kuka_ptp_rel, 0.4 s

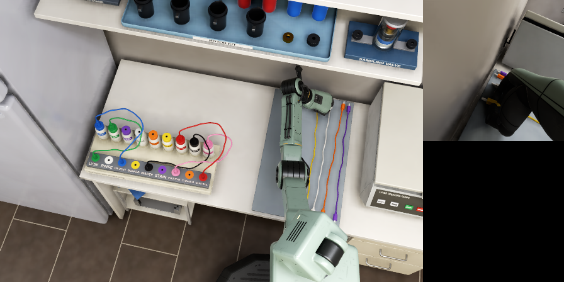R joints 1 47 50 -39 -90 101, 802 -144 755, 25 -4 -97, -17 -99 0, 0, tips 22 41 127, 25 68 129, 8 52 86, -13 48 76. Torso joints 499. Base. Camera -177 210 2530, 41 4 -91, 6 -100 -2

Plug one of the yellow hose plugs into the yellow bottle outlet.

PTP_REL {A1 0.01, A2 0.11, A3 -0.34, A4 0.00, A5 0.16, A6 0.12}
GRIP(0.0)
SET_thumb({thumb_x 0.9, thumb_y 2.3, thumb_z -0.6})
SET_index({index_x 0.2, index_y -1.7, index_z 0.3})
SET_middle({middle_x 0.1, middle_y 0.6, middle_z -5.8})
SET_ring({ring_x 0.0, ring_y 1.1, ring_z -4.5})
